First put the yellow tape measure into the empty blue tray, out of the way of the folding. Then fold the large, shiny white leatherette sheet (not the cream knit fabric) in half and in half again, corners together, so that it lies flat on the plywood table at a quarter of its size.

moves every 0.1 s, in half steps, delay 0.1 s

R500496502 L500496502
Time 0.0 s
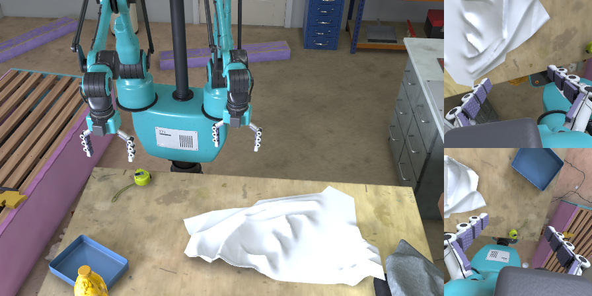C539 R418737529500600500402500520116e416657634 L513755559500600500402500520116e502651656

R500502502 L500502502
R500516502e501520496 L500516502e501518496
R500536502e501538496 L500534502e501536496
R500552502e501552496 L500552502e501550494
R500558502e501554496 L500558502e501552492
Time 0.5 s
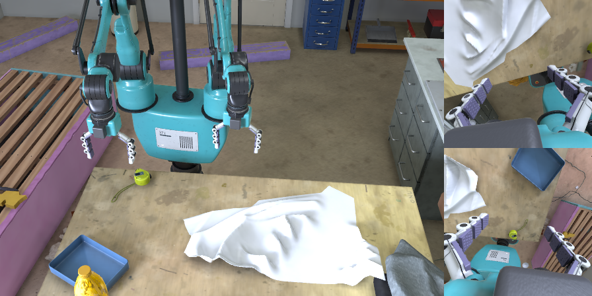C539 R418741528500600500402500520116e416660634 L513758559500600500402500520116e502653655

R499554504e501552496 L500556502e501550492
R499548504e500552498 L500548502e501550496
R499542504e500552498 L499542504e500550500
R500530502e500548500 L499530504e499548506
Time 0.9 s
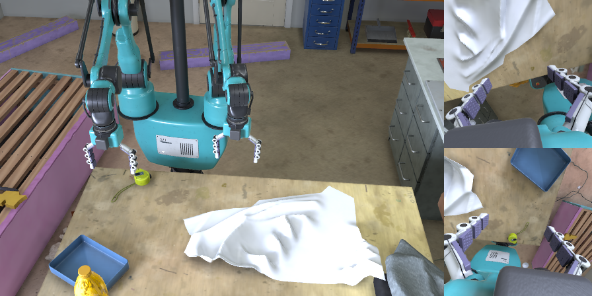C539 R418751529500600500402500520116e416669634 L513768559500600500402500520116e502662654

hold
hold
hold
hold
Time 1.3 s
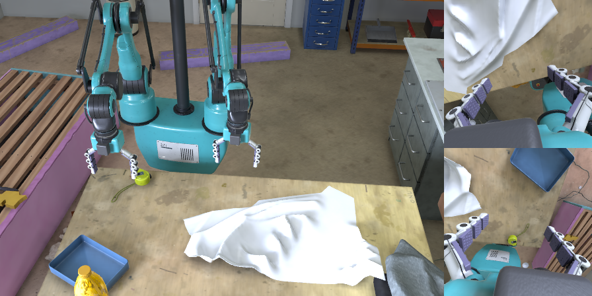C539 R418755528500600500402500520116e416675634 L513772559500600500402500520116e502668656

hold
hold
R500506512500494500500
R501514527500486500500
R504530547500474500500
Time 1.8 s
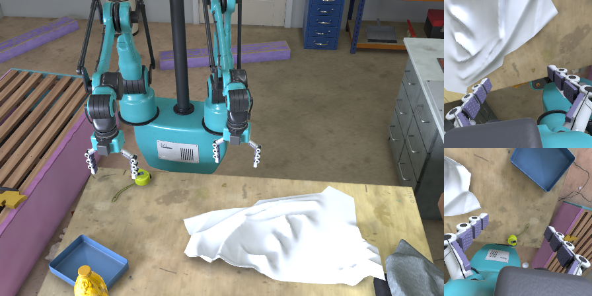C539 R418756529500600500402500518116e416675634 L513772559500600500402500520116e502668655

R506544568500462500500
R510560589500452500500
R512570604500444500493
R512576612500438500500
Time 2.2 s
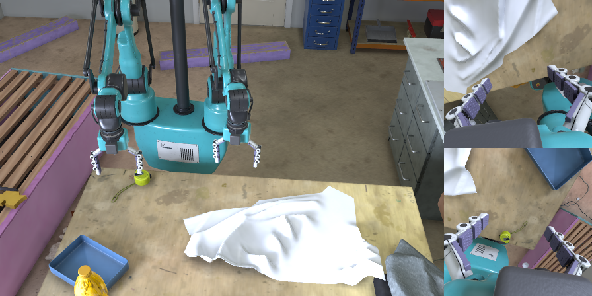C539 R419764541500600500400500494116e416672642 L513772559500600500402500520116e502668655

R510578614500436500486
R512580614500436500500
R512578614502436500493
R512578614502438500500
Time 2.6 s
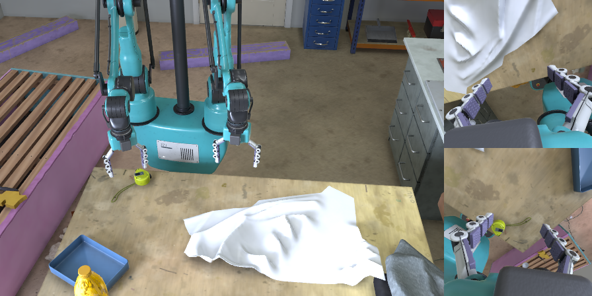C539 R421779561500600499410499457099e416669653 L513772559500600500402500520116e502668655

R510576612502438500500
R510570603502442498500
R510562591502450498500
R508546568502462500500
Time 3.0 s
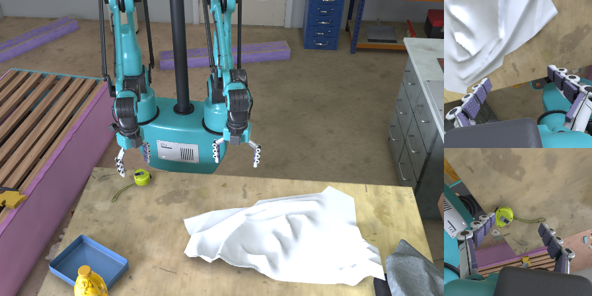C539 R423792579500600499432499427095e416668660 L513772559500600500402500520116e502668655

R506530548500474500500
R504514525500486500500
R500504512
hold
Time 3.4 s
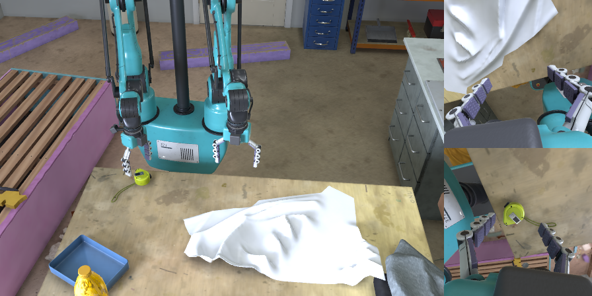C539 R424798587500600499443499418095e416668661 L513772559500600500402500520116e502668655

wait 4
R500496502
hold
hold
R500496502
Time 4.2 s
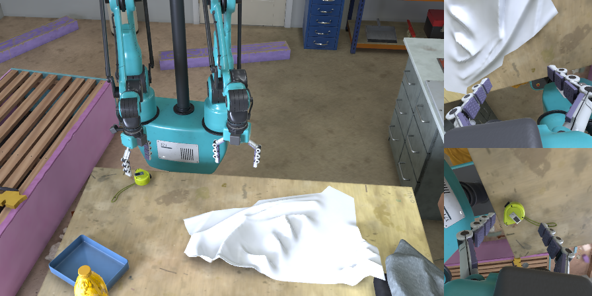C539 R424798587500600500443500418095e416668661 L513772559500600500402500520116e502668655

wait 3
R501500506500496500500
R504506511500492500500
R505518515500490500500
R507530518500488500500
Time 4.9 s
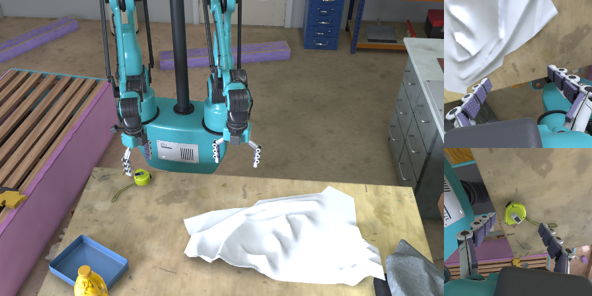C539 R425799588500600500446500416095e416668661 L513772559500600500402500520116e502668655

R505544517500488500500
R504554513
R503556509
R501552504500498500500
